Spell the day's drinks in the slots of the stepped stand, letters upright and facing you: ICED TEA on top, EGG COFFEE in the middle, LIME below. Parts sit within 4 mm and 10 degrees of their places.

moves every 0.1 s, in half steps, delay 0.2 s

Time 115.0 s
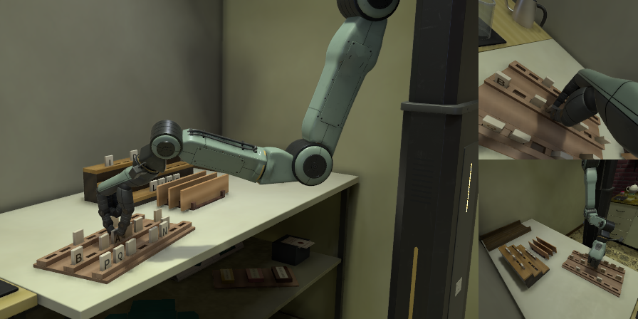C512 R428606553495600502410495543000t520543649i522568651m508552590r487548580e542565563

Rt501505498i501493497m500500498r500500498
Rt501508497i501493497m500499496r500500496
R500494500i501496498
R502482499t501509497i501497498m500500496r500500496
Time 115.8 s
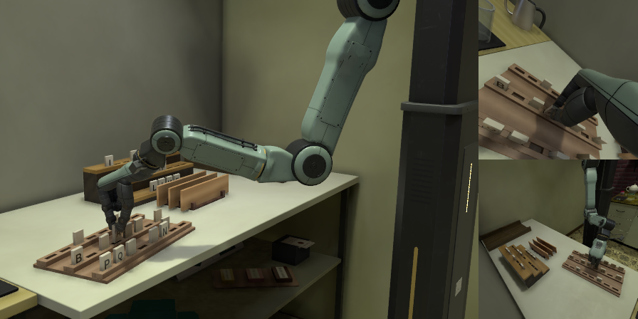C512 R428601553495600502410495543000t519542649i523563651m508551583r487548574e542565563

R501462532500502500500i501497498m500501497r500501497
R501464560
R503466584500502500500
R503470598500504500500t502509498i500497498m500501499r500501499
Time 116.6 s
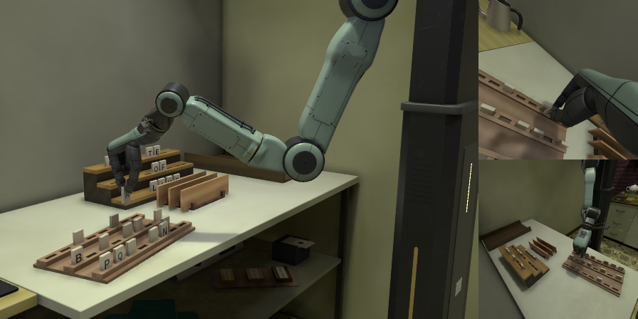C512 R429584580495600502411495546000t519541649i522563650m508553578r487551569e539565569

R502476606500506500500
R502478606
R504478605502504499500
R502478606503504501500
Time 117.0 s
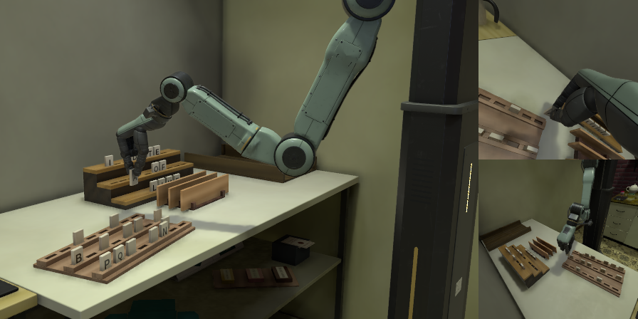C512 R429579603495600502413495549000t519541649i522563650m508553578r487551569e536563577

R502480606501504502500
R503480607500506500500
R503480607
R503480607502504499500t502510497i500498498
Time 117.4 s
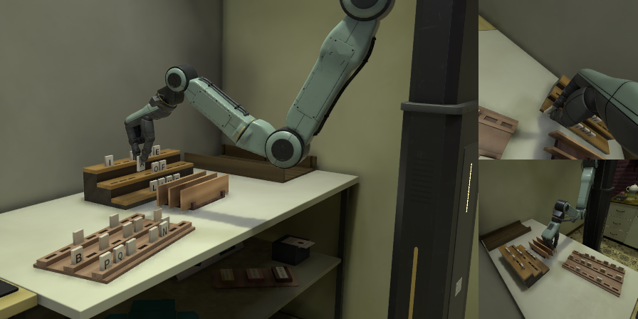C512 R430574627495600502414495551000t519541649i522563650m508553578r487551569e532560586

R502482606503504501500
R502482606501504502500
R503484607501506502500
R503484607
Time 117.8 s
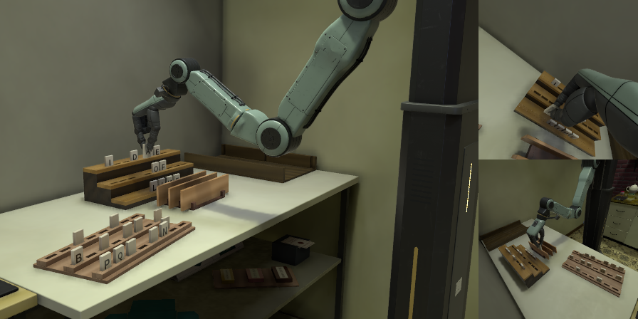C512 R430570651496600502416495554000t520544648i522566650m508553578r487551569e527555597

R502486606502504499500
R503486607503504501500
R503488607501504502500
R503490607501506502500
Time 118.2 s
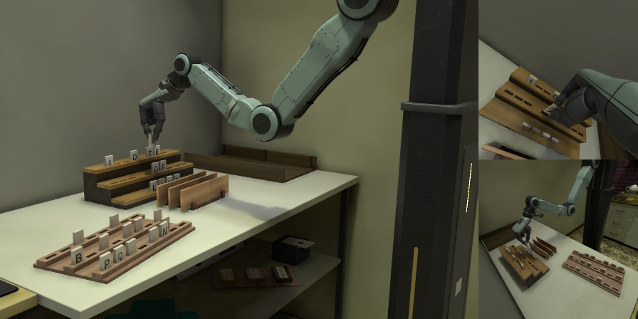C512 R431567675496600503418495557000t520544648i522567650m508553578r487551569e523548610

R502492606
R502494606503504501500
R503498603501504502500
R502504594501504502500
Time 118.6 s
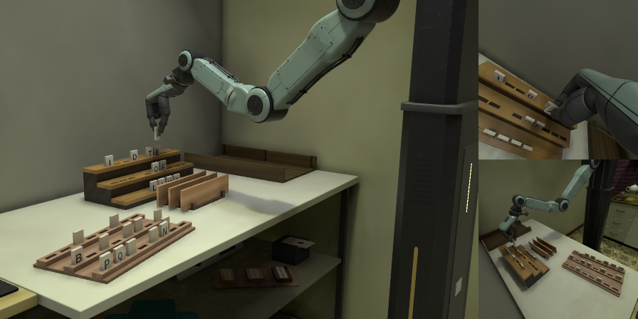C512 R432565699496600503419495559000t520544648i522567650m508553578r487551569e520537624

R501510581503504501500
R499518557
R500532535
R499548514
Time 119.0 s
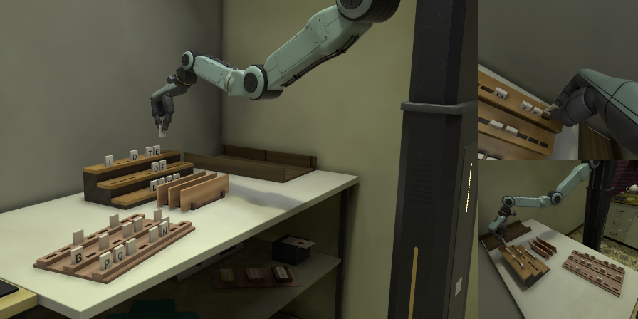C512 R432567718496600503421495561000t520544648i522567650m508553578r487551569e517522636

R497556502
R498550497
R498534497
R499516498
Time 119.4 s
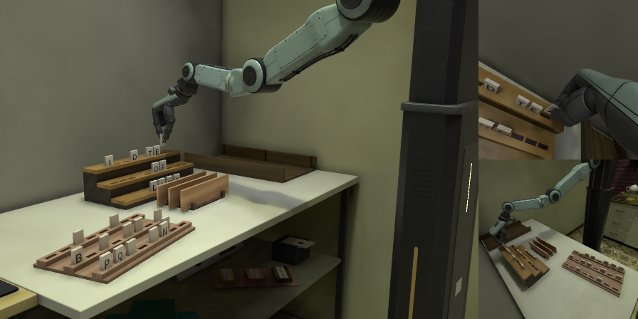C512 R432577722496600503421495561000t520544648i522567650m508553578r487551569e517518639

hold
hold
hold
R500504500501498497500
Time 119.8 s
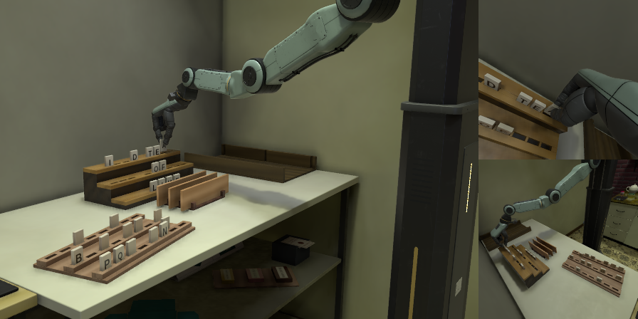C512 R432580722496600504421494561000t520544648i522567650m508553578r487551569e517518639

R500508500503496493500
R498512501
R499514498
R499508498
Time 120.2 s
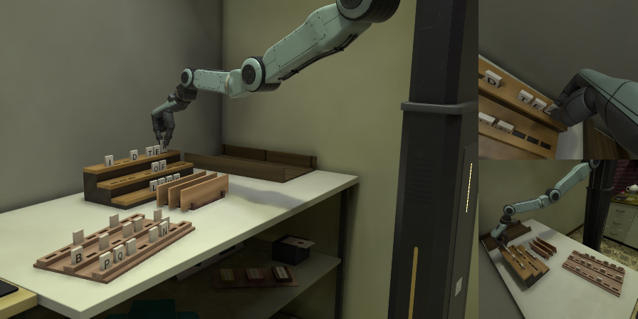C512 R432581722498600505420496560000t520544648i522567650m508553578r487551569e516517639

hold
hold
R500504500t501505499i501495499
R500508500t500502500i500498500
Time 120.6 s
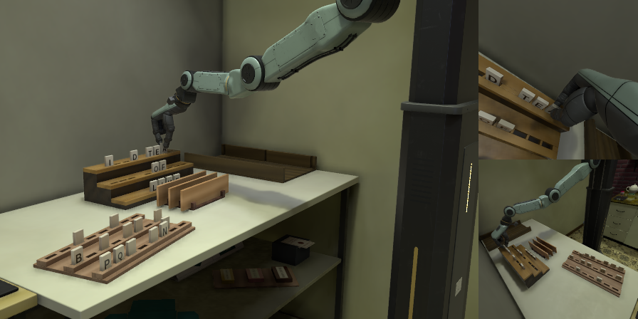C512 R432583721498600505420496560000t520544648i522567650m508553578r487551569e516516639

R500506500t500499500i500500499
R500504500i500500499
R500504500t500499500i500501500
R500500500i500502500
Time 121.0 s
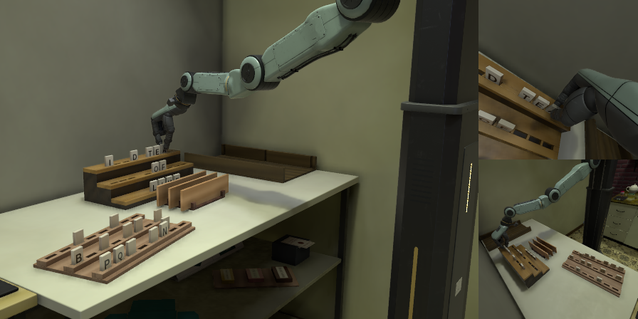C512 R432584722498600505420496560000t520543649i522568650m508553578r487551569e515516640

R500486500t500497500i499503500
R502472499t500495500i499506500m500500502r500499503
R501468490t500495500m500499506r500499506
R500474477t500497500m500499505r500498507
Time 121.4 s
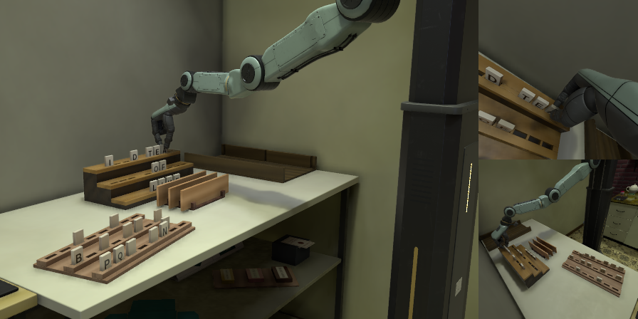C512 R432582722498600505420496560001t520541649i521570650m508553578r487551569e516516640

R502484457r500499506
R503490442m500500503r500499505
R504496428499498498500
R504498416m500500503
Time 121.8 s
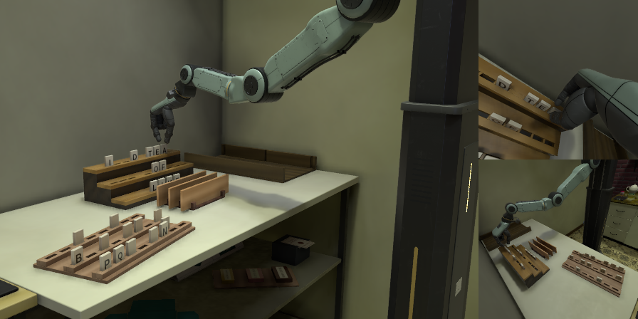C512 R433577715498600505420495560007t519538648i521575651m508552583r487548577e517524635

R506502408500496500500m499500503
R505504402498496501500
R504506397m500500503
R505506395497496499500
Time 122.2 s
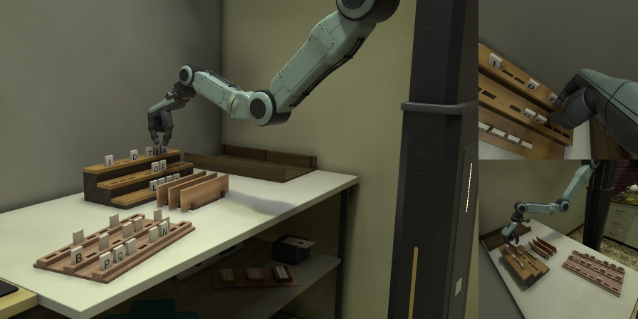C512 R434577696497600506419495558007t520537648i521575651m508552587r487548579e522539623

R504508393
R505508395
R505510395499496498500
R505510395
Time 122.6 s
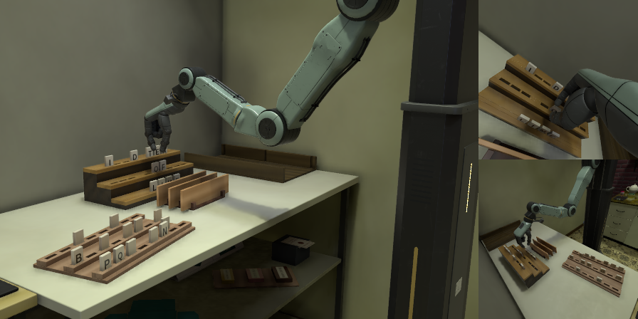C512 R435578673497600505418495557007t520537648i521575651m508552589r487548579e527551609

R503510396497496499500
R503512396
R505512395497496499500
R506512396
